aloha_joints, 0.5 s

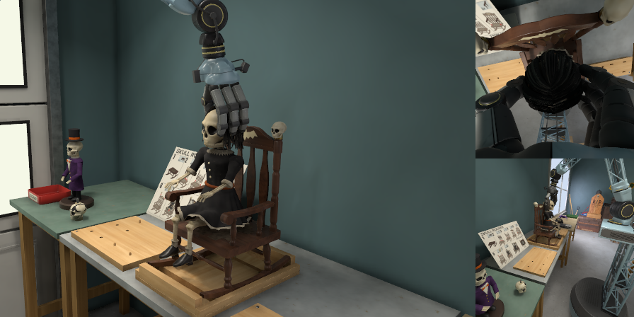R joints -28 24 -38 103 21 49 74, 728 -25 435, 18 0 -98, -6 -100 -1, 91, tips 0 -61 176, 30 51 178, 0 53 178, -30 43 178. Torso joints 587. Camera 107 -1022 589, 55 81 -21, 83 -55 4
[-0.484, 0.413, -0.668, 1.802, 0.366, 0.860, 1.296, 0.60, 0.000, -0.061, 0.176, 0.030, 0.051, 0.178, 0.000, 0.053, 0.178, -0.030, 0.043, 0.178, 0.587]

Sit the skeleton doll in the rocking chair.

[-0.468, 0.437, -0.649, 1.830, 0.391, 0.812, 1.273, 0.50, 0.000, -0.029, 0.172, 0.030, 0.026, 0.174, 0.000, 0.039, 0.176, -0.030, 0.027, 0.175, 0.587]
